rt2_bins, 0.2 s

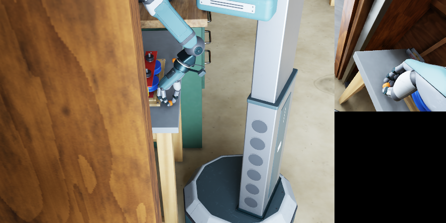R 234 224 877, 0 0 -100, 66 75 0, 8, tips 15 34 124, 24 57 125, 5 57 125. Base. Camera -408 1299 1847, 40 -66 -63, -87 -48 -6

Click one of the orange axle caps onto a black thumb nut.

0 128 128 128 128 128 128 255 128 128 128 128 128 128 129 127 127 128 128 128
